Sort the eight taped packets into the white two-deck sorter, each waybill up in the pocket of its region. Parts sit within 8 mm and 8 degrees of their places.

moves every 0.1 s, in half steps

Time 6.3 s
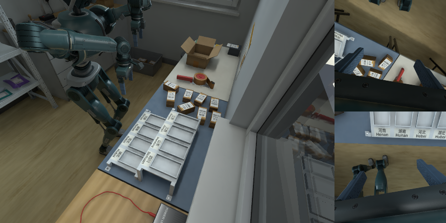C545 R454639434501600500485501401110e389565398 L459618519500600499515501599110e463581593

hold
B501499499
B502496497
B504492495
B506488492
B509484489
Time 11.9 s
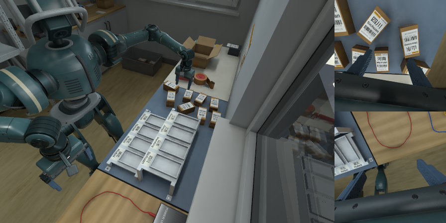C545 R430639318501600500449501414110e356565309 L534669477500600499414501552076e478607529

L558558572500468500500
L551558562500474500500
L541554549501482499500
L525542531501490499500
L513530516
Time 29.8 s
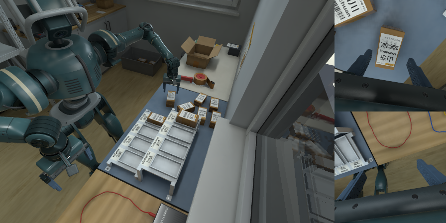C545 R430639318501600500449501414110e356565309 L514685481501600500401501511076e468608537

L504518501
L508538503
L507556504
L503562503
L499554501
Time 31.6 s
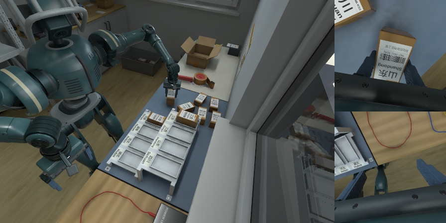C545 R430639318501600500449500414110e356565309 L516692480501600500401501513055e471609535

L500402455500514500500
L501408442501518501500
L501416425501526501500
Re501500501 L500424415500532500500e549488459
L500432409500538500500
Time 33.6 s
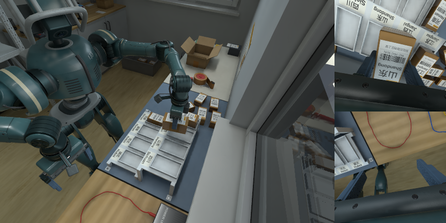C545 R430639318501600500449500414110e356564309 L514646376499600499526501596055e500598454

L500530409499532499500
L500544432499522499500
L503546463499512499500
L503534486
L503518497
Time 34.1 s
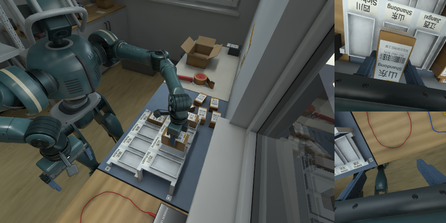C545 R430639318501600500449500414110e356564309 L514655364500600499540501592055e495602438

L501506501500500500500
hold
hold
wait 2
L500518500
L501536501
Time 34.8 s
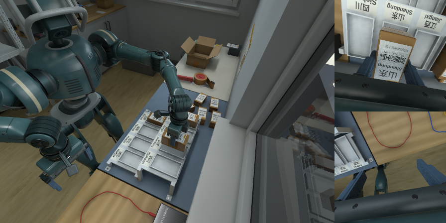C545 R430639318501600500449501414110e356564309 L514657364500600499540501592055e495603438

L501550501
L501552501
L499548501
L499538501
L500524500
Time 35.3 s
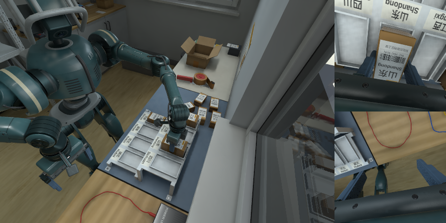C545 R430639318501600500449501414110e356565309 L514669364500600499540501592055e495610438

L500512500500500500521
hold
hold
hold
hold
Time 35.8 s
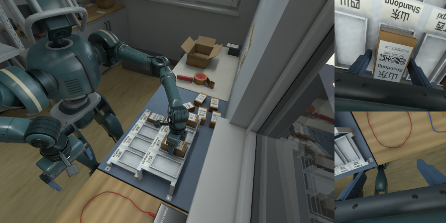C545 R430639318501600500449501414110e356565309 L514671364500600499540501592076e495611438

hold
L501486499
L501466501
L500436506
L499416516500498500500
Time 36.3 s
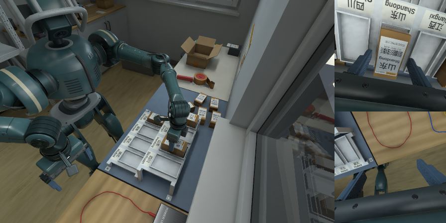C545 R430639318501600500449501414110e356565309 L514662365500600499540501592076e495607439

L496422547
L494440579500496500500e531464585
L494468605500492500500e533476606
L493490612501488501500
L490508615501486501500
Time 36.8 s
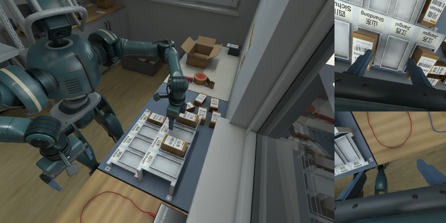C545 R430639318501600500449501414110e356564309 L513651388500600499534501594076e502600460

L490514615501482501500
L490522615501478501500
L492528613501476501500
L490532612501472501500
L492532610500468500500
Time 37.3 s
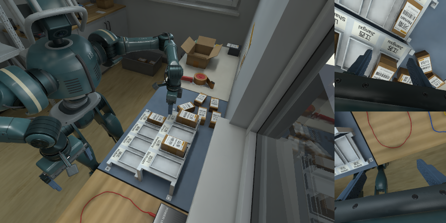C545 R430639318501600500449501414110e356564309 L511657417500600499513501599076e501603490

L492530610500462500500
L490528609501460501500
L490530609501458501500
L490530609500456500500
L492530610500452500500
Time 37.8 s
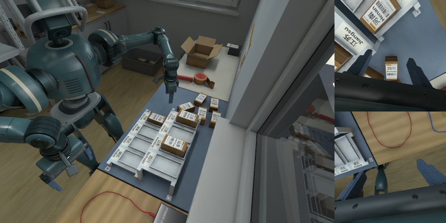C545 R430639318501600500449501414110e356564309 L509665446501600499475502597076e489606517

L493530609500452500500
L492532607501452501500
L492536607501452501500
L490540606501454501500
L492542602500456500500e424500551
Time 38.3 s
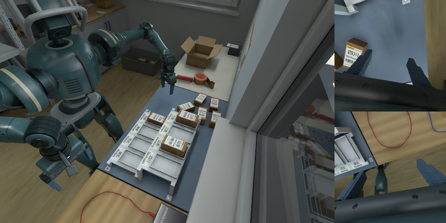C545 R430639318501600500449501414110e356564309 L507674471500600499440501580076e469607536

L494546588501464499500e438500537
L494546571501474499500e456500527
L496540544500484500500e477498514
L499530521500492500500e492500506
L501516507
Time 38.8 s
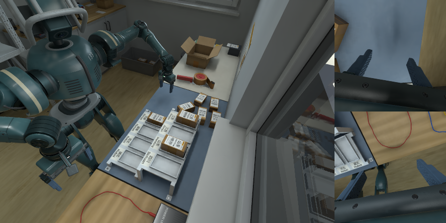C545 R430639318501600500449501414110e356565309 L506685487501600499424501565076e459607543

hold
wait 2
B500501497
B500506487
B500514474
B501522461
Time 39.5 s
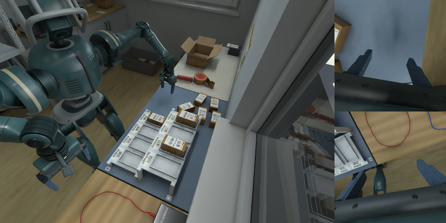C545 R427639318501600500446501416110e353565313 L510685485501600499426501568076e464607542

B501527451
B501531443
B501533438
B501534437
B502533440
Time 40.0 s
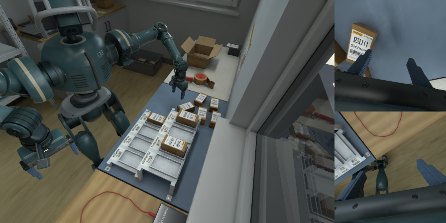C545 R413638325501600500430501429110e339565335 L528685472501600499442501581076e495607536

B501530445
B501525453
B500519464
B500512478
B500505491
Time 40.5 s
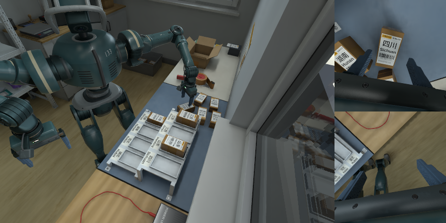C545 R403638332501600500420501440110e332565353 L539685459500600499455501589076e517607528

hold
hold
hold
hold
L504520501
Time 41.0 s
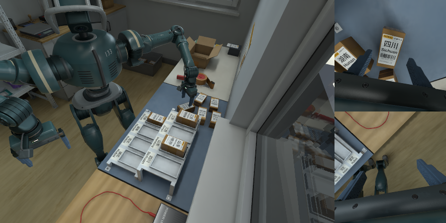C545 R403639332501600500420501441110e332565353 L539685459500600499455501589076e517607528

L510542501
L507558501500502500500
L503560500
L500550500
L500534500500500500476
